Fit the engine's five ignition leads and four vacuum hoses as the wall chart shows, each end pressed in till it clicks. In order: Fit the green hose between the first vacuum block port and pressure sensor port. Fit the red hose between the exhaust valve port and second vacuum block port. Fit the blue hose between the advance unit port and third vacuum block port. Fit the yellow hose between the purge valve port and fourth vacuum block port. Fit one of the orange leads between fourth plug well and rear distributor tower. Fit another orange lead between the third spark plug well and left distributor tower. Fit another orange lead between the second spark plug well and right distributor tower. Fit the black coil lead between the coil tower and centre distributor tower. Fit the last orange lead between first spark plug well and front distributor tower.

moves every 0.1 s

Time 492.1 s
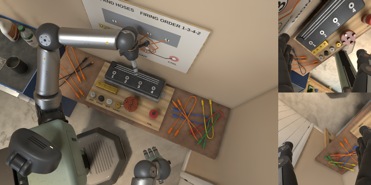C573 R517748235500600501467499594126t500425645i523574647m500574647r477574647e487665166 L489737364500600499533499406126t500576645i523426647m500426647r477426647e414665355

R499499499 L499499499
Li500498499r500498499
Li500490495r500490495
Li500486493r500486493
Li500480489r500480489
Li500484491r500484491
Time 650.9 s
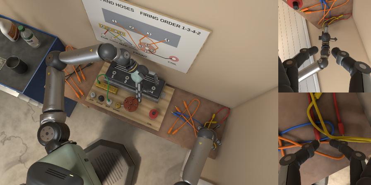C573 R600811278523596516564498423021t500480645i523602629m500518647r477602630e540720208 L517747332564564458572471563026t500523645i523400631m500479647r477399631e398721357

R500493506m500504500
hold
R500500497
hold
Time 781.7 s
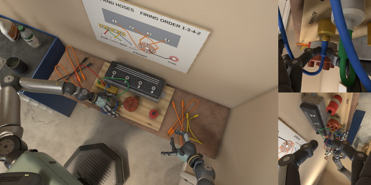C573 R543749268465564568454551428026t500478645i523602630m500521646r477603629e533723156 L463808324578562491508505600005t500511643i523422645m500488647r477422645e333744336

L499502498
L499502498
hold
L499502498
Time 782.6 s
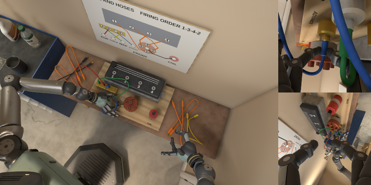C573 R543749268465564568454551428026t500478645i523602630m500521646r477603629e533723155 L463808324577563491507505600006t500512643i523417642m500488647r477417643e333743336

Lt500512502m500490500
Lt500512502i500489492m500488501
Lt500510502i500493494m500492501r500495495
Lt500507501m500497500
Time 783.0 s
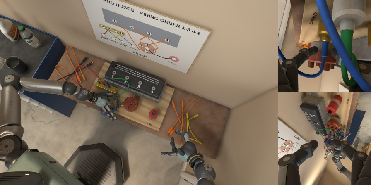C573 R543749268465564568454551428026t500478645i523602630m500521646r477603629e533723155 L463808324577563491507505600028t500524645i523400632m500478647r477399630e334743336

R498499501500501499500 L497499498m500501500
R497499509499506494500 L486493499
R496499518499512489500 L475483500t500500501r500500501
R495498521500515486500 L474467497t500498500e473483493
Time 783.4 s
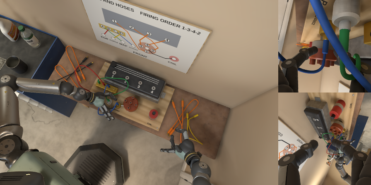C573 R543750272476567570452554431026t500478645i523602630m500521646r477603629e533722155 L458805324577563491507505600031t500528646i523398629m500479646r477398629e328741335

R494498519500516485500 L478454492t500497500r500500501e477477494
R495498517500516485500 L486446489t500496499
R496499517499515485500 L491443488
R497500518499515485500e505490524 L495442491499501500500t500497499r500499499
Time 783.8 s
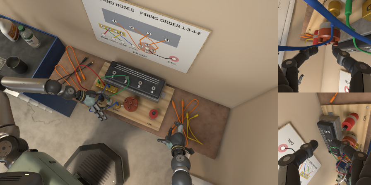C573 R542749280508570571450565442026t500478645i523602630m500521646r477603629e533721159 L451783320578562492507505600028t500525645i523398629m500479646r477398630e320732333

R497500520499516485500e506489530 L496440494
R496499521500515485500e505488538 L497440496499501500500
R496500520500514486500 L497441497t500499500
R497499512500509491500 L498441498499502501500
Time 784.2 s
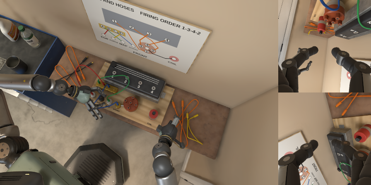C573 R542750289538565566454575452026t500478645i523602630m500521646r477603629e535716174 L450758318577562490508506599026t500523645i523398629m500479646r477398630e320723332

R499499504 L499439499e509474501
L500440499499501501500e509474501
L500439500499501501500e512475501
L500441501e515474500
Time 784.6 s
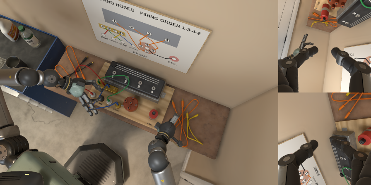C573 R542750290542564564455576454026t500478645i523602630m500521646r477603629e535715177 L449732319576564487510508599026t500523645i523398629m500479646r477398630e323712332

L499441503499502500500
L499441505
L498442508499501500500
R499499499 L497454517500501501500
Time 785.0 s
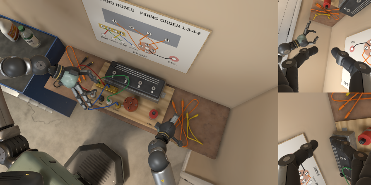C573 R542750290542564564455576453026t500478645i523602630m500521646r477603629e536715177 L449707321576564485512510599026t500523645i523398629m500479646r477398630e330701331

L495469525500501501500
L495501525
L496529519500500500500e491515503
L497537511e489518503
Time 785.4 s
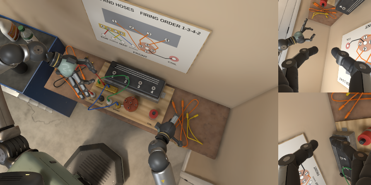C573 R542750290541564564455576453026t500478645i523602630m500521646r477603629e535715177 L448706331575564484513510599026t500523645i523398629m500479646r477398630e331700331

L497531505500500500500
L498518500
hold
hold
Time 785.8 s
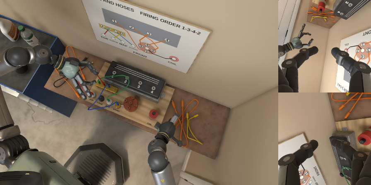C573 R542750291542564564455576453026t500478645i523602630m500521646r477603629e535715177 L447714333575564484513510599026t500523645i523398629m500479646r477398630e328704332

L500499499
hold
hold
Re499495500
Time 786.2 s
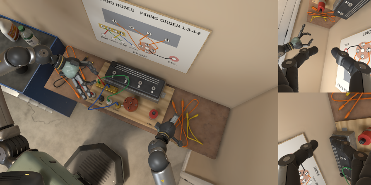C573 R542750290542564564455576453026t500478645i523602630m500521646r477603629e535715177 L447714333575564484513510599026t500523645i523398629m500479646r477398630e328704332

Re498489497
Re496482497
Re495480497
Re495481497
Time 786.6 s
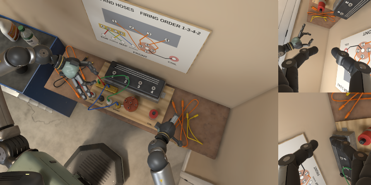C573 R542750291542564564455576454026t500478645i523602630m500521646r477603629e534709175 L447714332575564484513510599026t500523645i523398629m500479646r477398630e328704332

Re494480498
Re494481498
Re493481499
Re493480499
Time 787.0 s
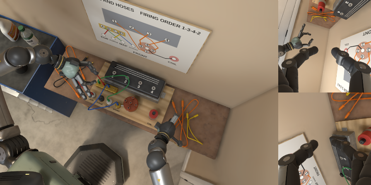C573 R542750291541564564455576454026t500478645i523602630m500521646r477603629e531700173 L447714333575564484513510599026t500523645i523398629m500479646r477398630e328704332

R500499498e492480500
Re494485500
hold
hold
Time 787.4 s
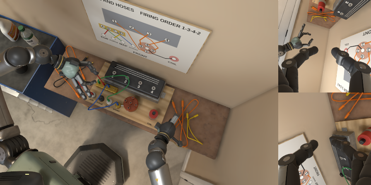C573 R542749290541564565455576454026t500478645i523602630m500521646r477603629e529694172 L447714333575564484513510599026t500523645i523398629m500479646r477398630e328704332

hold
B501498499
B507490493
B515477485
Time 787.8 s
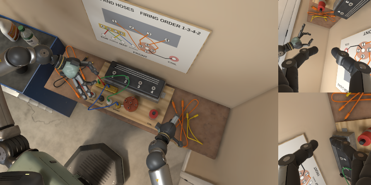C573 R543749289542564564455576454026t500478645i523602630m500521646r477603629e531694171 L448714332575564483514510599026t500523645i523398629m500479646r477398630e331704332

B521465478
R508504497500500501500 L510501497500501501500 B523461476
B520467479
L496498498 B513478486
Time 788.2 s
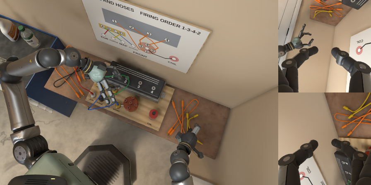C573 R569751276546565561450575457026t500478645i523602630m500521646r477603629e545695160 L479715325572565477521510597026t500523645i523398629m500479646r477398630e357704334

hold
hold
hold
hold
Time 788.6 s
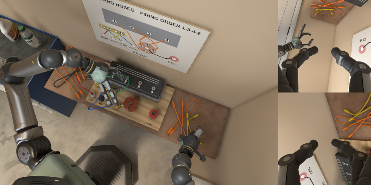C573 R568748275547564561452576457026t500478645i523602630m500521646r477603629e547694159 L476714325573564477522510597026t500523645i523398629m500479646r477398630e359704334

hold
hold
hold
hold
